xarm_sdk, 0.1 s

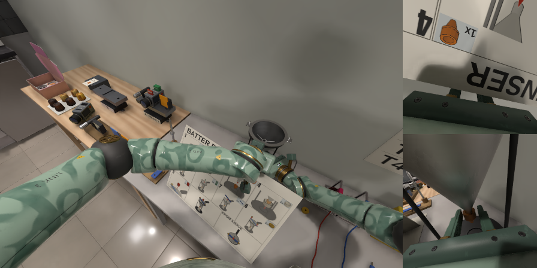R 542 -263 937, 87 47 -18, 48 -88 1, 34. L 433 -191 1092, 62 -44 -65, 56 83 -3, 28. Base. Head 0 47. Camera 104 -1 1536, 68 0 -73, -1 -100 0
right.set_servo_cartesian([541.8, -262.6, 937.3, 176.4, -79.9, 32.2])
right.set_gripper_position(265)
left.set_servo_cartesian([433.1, -191.2, 1091.6, -177.5, 49.6, 147.8])
left.set_gripper_position(214)
base.move(0.0, 0.0, 0.0)
head.move(-0.3, 47.1)

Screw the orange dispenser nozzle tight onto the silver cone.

right.set_servo_cartesian([541.4, -260.4, 937.2, 176.4, -80.0, 17.4])
left.set_servo_cartesian([433.2, -190.8, 1091.7, -177.5, 49.6, 147.8])
base.move(0.3, 0.1, 0.0)
